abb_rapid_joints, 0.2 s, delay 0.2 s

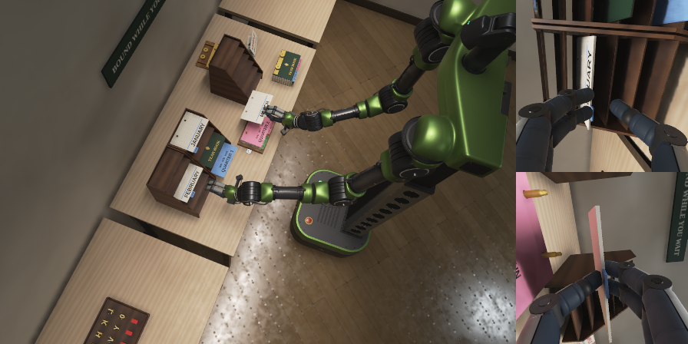R joints -28 -7 80 -42 -35 57, 577 -86 134, 100 -3 0, 0 0 100, 0, tips 0 -6 144, 12 8 146, -12 8 146. L joints 20 10 82 9 -69 -23, 674 365 171, 91 -3 -42, -42 2 -91, 18, tips 0 18 145, 12 -17 146, -12 -17 146. Torso joints 816. Base. Camera 434 808 1723, 5 -35 -94, -94 -32 7
T_ROB_R: MoveAbsJ [-27.6,-7.1,80.0,-42.2,-34.5,56.7], vmax, fine, tool0;
T_ROB_R: g_MoveTo 0.0;
T_ROB_R: Set_thumb [0.0,-6.5,144.3];
T_ROB_R: Set_index [11.5,7.8,146.5];
T_ROB_R: Set_middle [-11.5,7.9,146.3];
T_ROB_L: MoveAbsJ [19.6,10.0,82.1,9.5,-68.9,-23.1], vmax, fine, tool0;
T_ROB_L: g_MoveTo 18.0;
T_ROB_L: Set_thumb [0.0,17.8,145.2];
T_ROB_L: Set_index [11.5,-17.4,146.3];
T_ROB_L: Set_middle [-11.5,-17.2,146.2];
Set_torso [816.3];
Set_base [0.0,0.0,0.0];

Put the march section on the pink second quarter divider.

T_ROB_R: MoveAbsJ [-40.8,-3.0,71.2,-53.3,-40.4,76.2], vmax, fine, tool0;
T_ROB_R: g_MoveTo 0.2;
T_ROB_R: Set_thumb [0.0,13.9,133.0];
T_ROB_R: Set_index [11.5,-11.1,137.5];
T_ROB_R: Set_middle [-11.5,-8.8,137.8];
T_ROB_L: MoveAbsJ [19.5,9.8,82.3,9.4,-68.9,-23.0], vmax, fine, tool0;
T_ROB_L: g_MoveTo 18.5;
T_ROB_L: Set_thumb [0.0,17.5,145.2];
T_ROB_L: Set_index [11.5,-17.3,146.4];
T_ROB_L: Set_middle [-11.5,-17.3,146.2];
Set_base [-0.1,-0.1,0.0];
